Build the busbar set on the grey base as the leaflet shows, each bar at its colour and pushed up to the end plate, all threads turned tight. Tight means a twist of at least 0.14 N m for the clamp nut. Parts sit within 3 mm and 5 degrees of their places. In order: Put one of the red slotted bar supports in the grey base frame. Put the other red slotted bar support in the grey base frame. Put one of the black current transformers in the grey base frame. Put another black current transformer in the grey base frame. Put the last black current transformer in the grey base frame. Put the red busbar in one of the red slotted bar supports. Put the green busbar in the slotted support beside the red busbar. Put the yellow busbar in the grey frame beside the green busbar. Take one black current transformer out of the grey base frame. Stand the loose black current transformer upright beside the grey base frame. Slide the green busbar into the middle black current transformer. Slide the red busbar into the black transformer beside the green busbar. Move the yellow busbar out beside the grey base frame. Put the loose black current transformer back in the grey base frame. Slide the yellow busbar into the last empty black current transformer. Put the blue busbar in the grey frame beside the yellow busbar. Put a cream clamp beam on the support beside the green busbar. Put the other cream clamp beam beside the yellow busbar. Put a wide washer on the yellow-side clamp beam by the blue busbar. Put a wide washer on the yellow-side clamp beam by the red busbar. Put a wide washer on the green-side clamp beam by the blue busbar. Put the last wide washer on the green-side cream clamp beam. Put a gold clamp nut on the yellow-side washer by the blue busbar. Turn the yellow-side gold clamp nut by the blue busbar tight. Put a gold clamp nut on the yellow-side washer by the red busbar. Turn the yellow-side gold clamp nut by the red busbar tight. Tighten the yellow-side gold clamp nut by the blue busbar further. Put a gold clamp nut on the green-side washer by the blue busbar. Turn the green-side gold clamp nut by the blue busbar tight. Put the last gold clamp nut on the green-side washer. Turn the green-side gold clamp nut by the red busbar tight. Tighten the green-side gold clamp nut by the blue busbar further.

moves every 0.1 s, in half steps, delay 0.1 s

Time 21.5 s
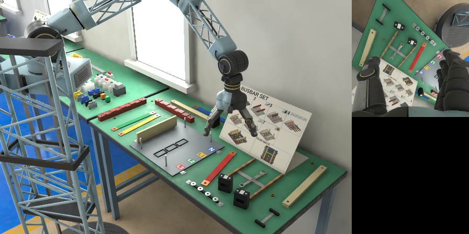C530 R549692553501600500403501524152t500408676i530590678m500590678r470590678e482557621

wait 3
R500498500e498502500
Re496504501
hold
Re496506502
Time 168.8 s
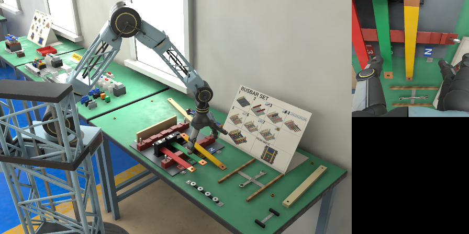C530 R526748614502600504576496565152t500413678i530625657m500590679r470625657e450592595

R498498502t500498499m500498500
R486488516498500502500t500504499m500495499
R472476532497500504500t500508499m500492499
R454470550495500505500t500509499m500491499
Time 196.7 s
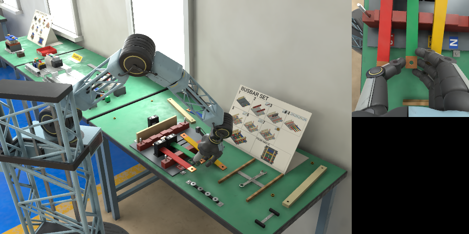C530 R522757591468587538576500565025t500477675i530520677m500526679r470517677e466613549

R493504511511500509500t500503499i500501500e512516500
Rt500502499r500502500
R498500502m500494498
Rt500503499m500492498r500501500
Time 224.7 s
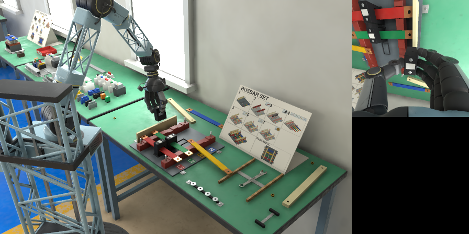C530 R473730671512598483441521578024t500476674i530524677m500524677r470524677e418578618

R567512429500498500500
R569514428500494500500
R569514428500492498500
R566516433500492498500e535510473
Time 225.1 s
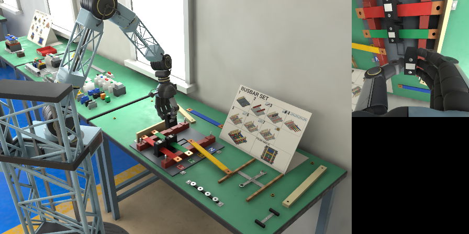C530 R489733653512598484439520577024t500476674i530524677m500524677r470524677e425579611

R550532449
R534546469500498500500
R515546490
R504536498
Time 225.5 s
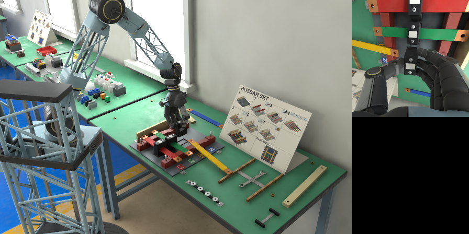C530 R499741644513598484437520575024t500476674i530524677m500524677r470524677e434584610

R498520500
hold
hold
hold
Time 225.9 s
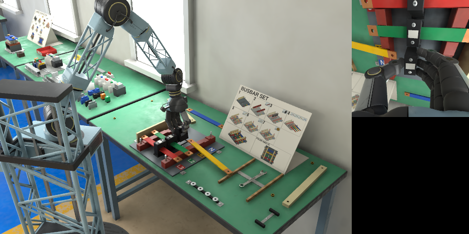C530 R499745644513598484437521575024t500476674i530524677m500524677r470524677e436585612

hold
hold
hold
R502498498504500503500
R502496498509500509500
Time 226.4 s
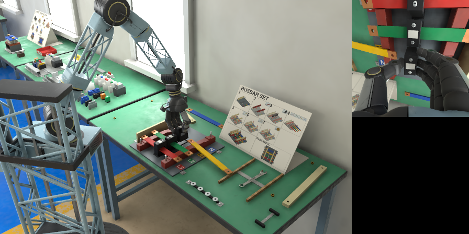C530 R499745644513598484437520575024t500476674i530524677m500524677r470524677e436585612

R502496498511500509500
R502496498509500507500
R500496500507500505500
hold
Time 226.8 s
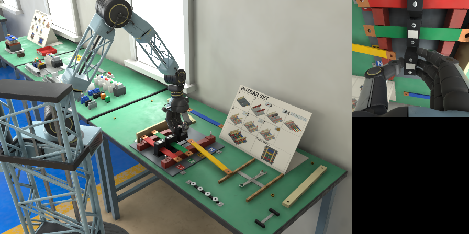C530 R500744644507599491436512576024t500476674i530524677m500524677r470524677e438585606

hold
hold
hold
hold
hold
